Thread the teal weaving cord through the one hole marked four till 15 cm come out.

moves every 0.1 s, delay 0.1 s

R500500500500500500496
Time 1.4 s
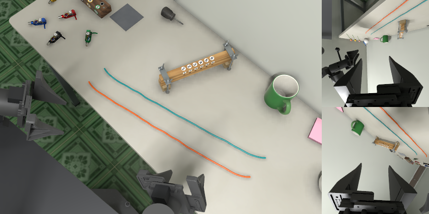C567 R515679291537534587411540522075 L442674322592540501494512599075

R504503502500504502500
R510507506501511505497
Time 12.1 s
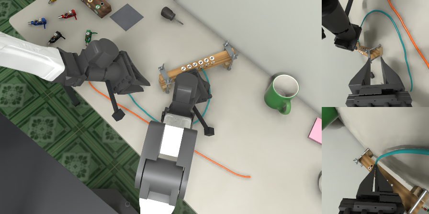C567 R536723371544542579424564508002 L489709361569567529438574474029

R496505507500500500500
R497505505
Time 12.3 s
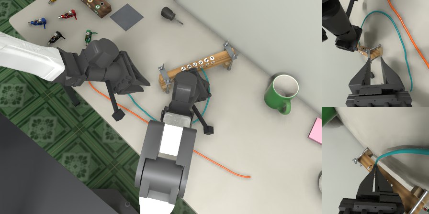C567 R536723372544542580424564508002 L489709361569567529438574474029

hold
R499505501
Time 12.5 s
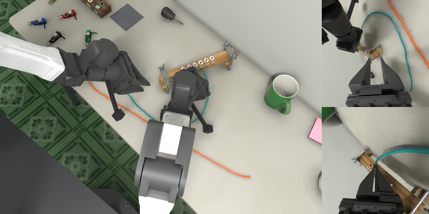C567 R536723373544541580424564508002 L489709361569567529438574474029

hold
R498504502
R496504506498498500500
R493503512496496499500
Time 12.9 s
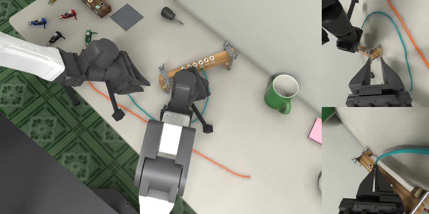C567 R536724373544542580424564508002 L489709361569567529438574474029

R491501516495494498500
R489498518496494498500
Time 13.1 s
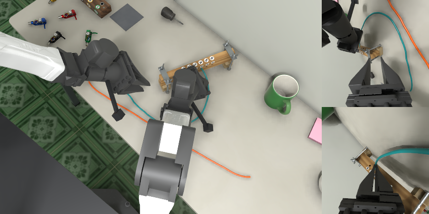C567 R535724374543544579424565506002 L489709361569567529438574474029

R489497519497494499500
R489497519497493499500
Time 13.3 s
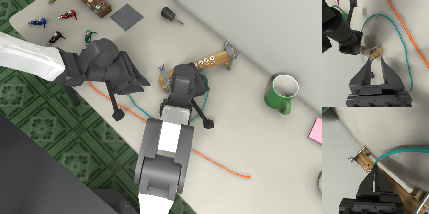C567 R534724377542546579425566501002 L489709361569567529438574474029

R489498519497493499500
R489498518498494499500
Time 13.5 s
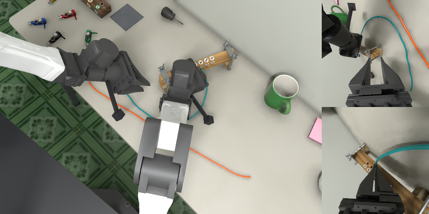C567 R533723379540548578426567497002 L489709361569567529438574474029

R489497516500494500500
R488495514
